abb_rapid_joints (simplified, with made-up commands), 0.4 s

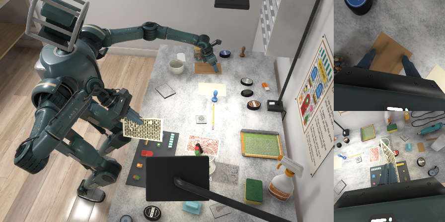R joints 123 75 -84 126 84 -87 -128, 434 -300 304, 71 0 -71, 0 -100 0, 0. L joints 84 37 -90 42 -104 65 37, 680 430 15, 35 19 -92, 47 -88 0, 74. Torso joints 269. Base. Camera 663 -948 1086, -13 67 -73, 98 18 -2
T_ROB_R: MoveAbsJ [122.9,74.5,-84.2,126.5,84.0,-87.4,-128.3], v10, fine, tool0;
T_ROB_R: g_MoveTo 0.2;
T_ROB_L: MoveAbsJ [84.2,36.6,-90.5,41.8,-104.2,64.8,37.2], v10, fine, tool0;
T_ROB_L: g_MoveTo 74.3;
Set_torso [269.4];
Set_base [0.0,0.0,0.0];

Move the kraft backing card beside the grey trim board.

T_ROB_R: MoveAbsJ [122.9,74.4,-84.2,126.3,84.0,-87.5,-128.2], v10, fine, tool0;
T_ROB_R: g_MoveTo 0.4;
T_ROB_L: MoveAbsJ [84.5,35.9,-91.6,43.0,-105.7,69.4,50.6], v40, fine, tool0;
Set_base [0.0,-0.1,0.0];
